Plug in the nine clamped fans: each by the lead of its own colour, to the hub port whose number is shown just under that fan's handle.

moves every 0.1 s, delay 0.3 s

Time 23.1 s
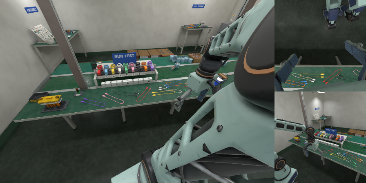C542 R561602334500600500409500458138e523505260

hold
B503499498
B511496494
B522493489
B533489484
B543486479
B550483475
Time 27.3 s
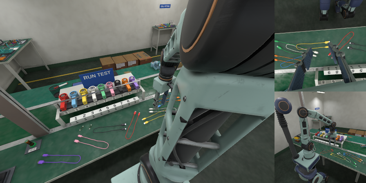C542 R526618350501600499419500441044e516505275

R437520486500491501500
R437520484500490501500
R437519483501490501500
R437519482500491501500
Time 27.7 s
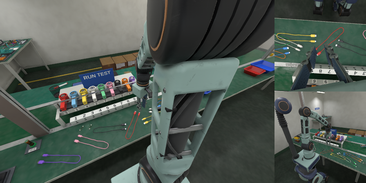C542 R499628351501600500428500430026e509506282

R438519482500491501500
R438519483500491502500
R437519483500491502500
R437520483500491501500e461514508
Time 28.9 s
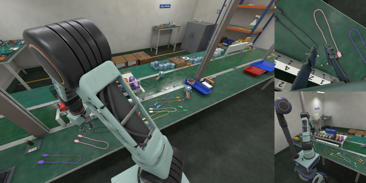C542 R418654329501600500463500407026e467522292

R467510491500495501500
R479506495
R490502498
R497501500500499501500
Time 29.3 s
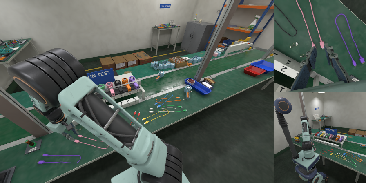C542 R394661323501600500475500403026e452534293

R500500501
hold
hold
R502502500
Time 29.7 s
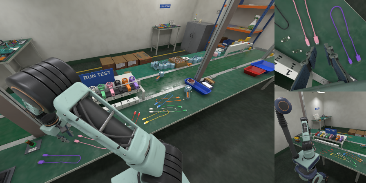C542 R388663321500600500477500403026e449537293

R504506501
R507511501
R510515502
R512517502
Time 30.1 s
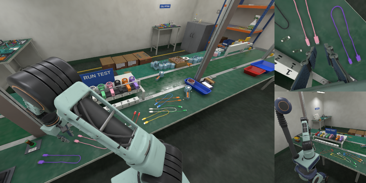C542 R388663322500600500478500403026e449537293

R511516502
R508513501501500500500
R505508501
hold
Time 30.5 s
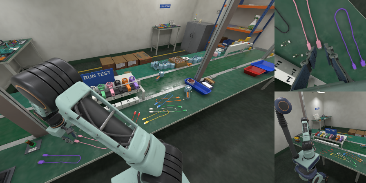C542 R392669322500600500478500403026e449538294

hold
R500500500
hold
R500501500
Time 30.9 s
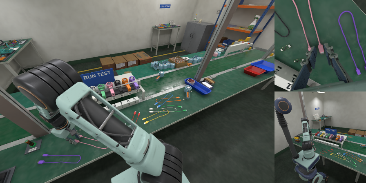C542 R394673323500600500478500403026e448539295

R500503500
R500505500e497503498
R500505500e497503498
R499505500e497503500
R499505501e498503501
R500506500e498503501
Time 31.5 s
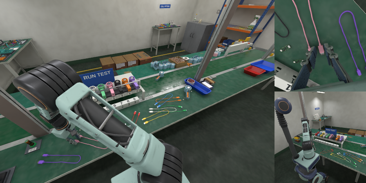C542 R395674323500600500478500403026e447539295

R501506500e498503501
R501506500e498503501
R500500500
hold
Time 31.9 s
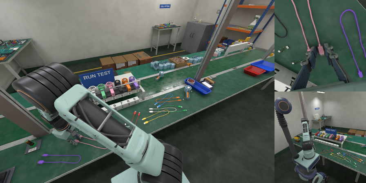C542 R394676323500600501478500403026e446541295

hold
hold
hold
hold
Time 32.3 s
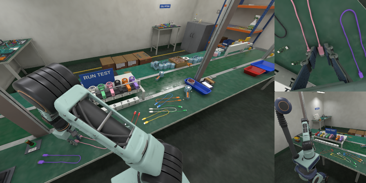C542 R394677323500600500478500403026e446541295

hold
R501500499499501500500
hold
hold
R500500500500500500480
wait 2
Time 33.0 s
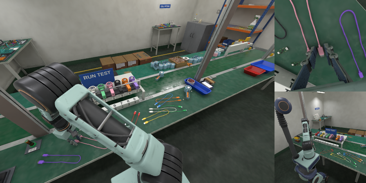C542 R395677322500600500477500403026e446541295

hold
hold
hold
hold
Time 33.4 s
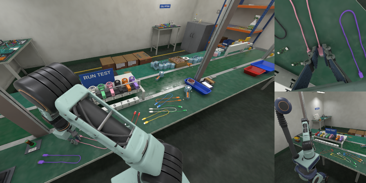C542 R395677322500600500477500403015e446541295

hold
R499496500
R499491501
R499482501
R499473501500502500500
R500461500500504500500
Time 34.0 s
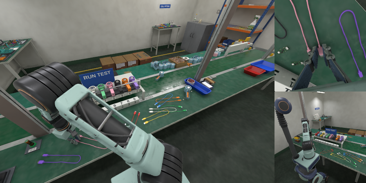C542 R394675322500600500477500403015e447541295

R501452500500505500500
R503445500500505500500
R503443500500506500500
R504442499500506499500
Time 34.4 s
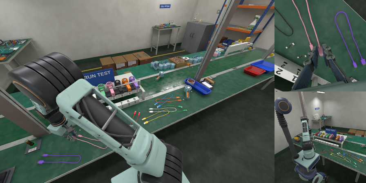C542 R394662323499600500473500404015e451534293

R504442499500506499500
R504443500500506499500
R504442500500507500500
R503442500500507500500
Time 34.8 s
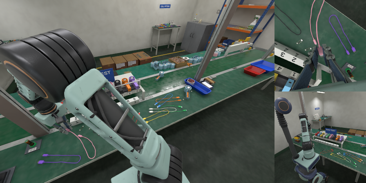C542 R396637322499600500465500406015e462523288

R504443500500506500500
R503443500500506499500
R504442500499507500500
R503443499499507500500
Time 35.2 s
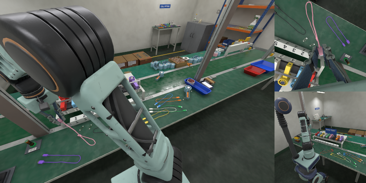C542 R398612322499600501455500411015e472516284

R504442500500506500500
R504445500500506499500
R505448500500506499500
R509464501500506500500
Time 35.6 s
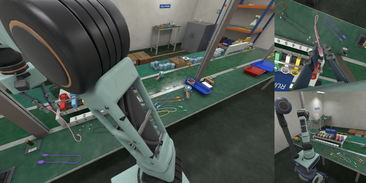C542 R399586322498600500447499415015e478513282

R514483502500507500500
R519508504500507500500
R523528507500507500500
R525542510500506500500
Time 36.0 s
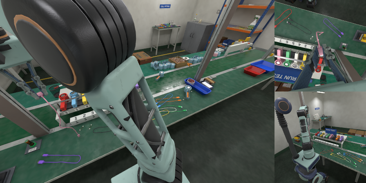C542 R403567322498600501439500421015e480512282

R525548511500506500500
R524551511500506500500
R524550512501507500500
R525550512501507500500
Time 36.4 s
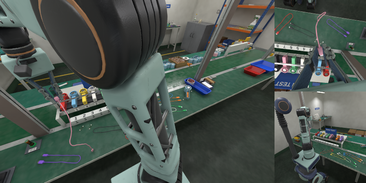C542 R413581325498600501431500427015e488509280

R526552512500506500500
R525551512500506500500e496501502
R524551512501507500500
R524551512501507500500
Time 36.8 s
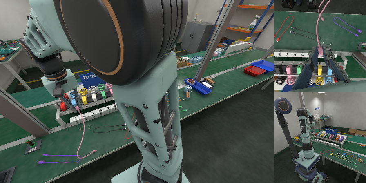C542 R424603330498600501424500434015e492508279

R525550514501506500500
R522549517500506500500
R519548520500507500500
R514547526501507500500
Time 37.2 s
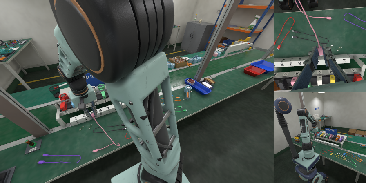C542 R434625336499600502418500442015e490509282

R510545532501506500500
R506544536501506500500
R502542537501506501500
R499538534501505501500
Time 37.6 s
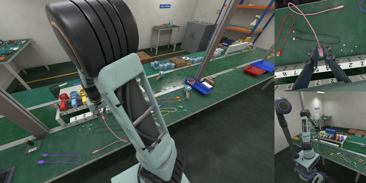C542 R442646345499600502413500450015e480514291

R497534531501503501500
R495527524501502500500
R494520518
R495511511
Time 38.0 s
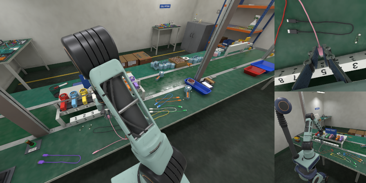C542 R443664360499600502410500457015e470525307

R497504506
hold
R499500501
hold
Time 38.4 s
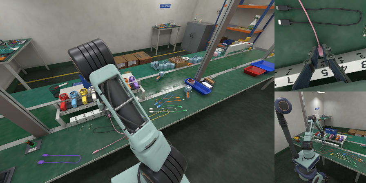C542 R441672367499600503409500459015e466534314

hold
hold
R500500502
R500500504
R500501506
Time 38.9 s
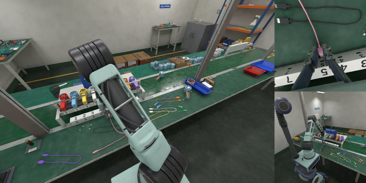C542 R440672368499600503409500459015e465534315

R499501506
R499501506499500501500
R499500506
R500500505
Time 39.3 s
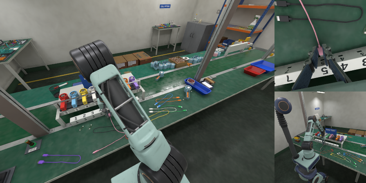C542 R440672370499600503409500459015e465535316

R498500505
R498500505
R498500506
R497500507
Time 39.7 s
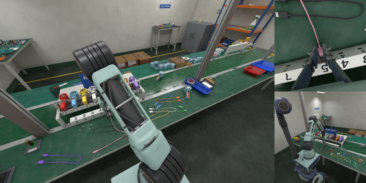C542 R440672372498600502409499459015e466536318

R496500507
R496500508
R495500510
R495501511
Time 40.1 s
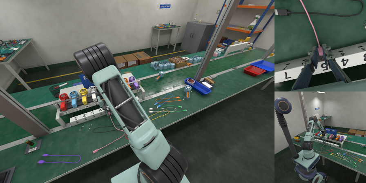C542 R439672374499600501409499459015e465537319

R495501510
R494501512
R493501514
R499501501500500500500
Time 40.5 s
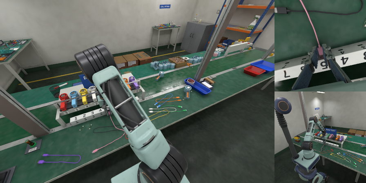C542 R439672375499600500409499459015e465539320

hold
hold
hold
hold
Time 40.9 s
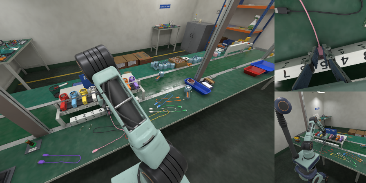C542 R439672375500600499409499459015e465539320

hold
hold
hold
hold
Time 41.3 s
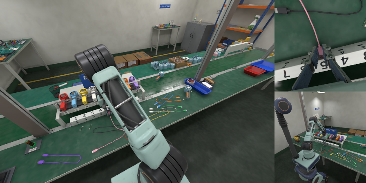C542 R439672375500600499409499459015e465539320

hold
R500500500
hold
hold
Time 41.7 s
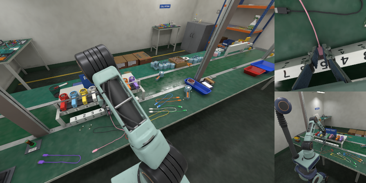C542 R439672375500600499409499459015e465539320

hold
R500500500500500500512
hold
hold
hold
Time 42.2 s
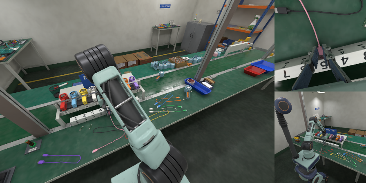C542 R439672375500600499409499459015e465539320

hold
R500499500
R500496499
R506492499500502500500
R514489499500505500500
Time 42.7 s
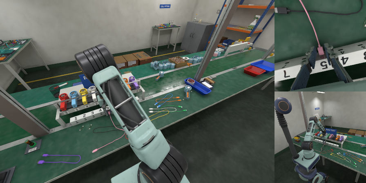C542 R439672375500600499409499459027e465539320

R527488501500510500500
R538489504500515500500
R549491508500520500500
R556493510500523500500
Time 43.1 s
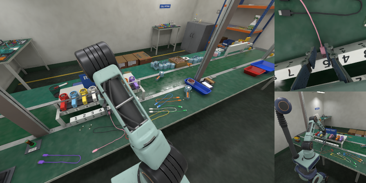C542 R442669374500600499408499462027e467536319

R559494511500524499500
R557495510500523499500
R555496509500522499500
R549496508500520500500
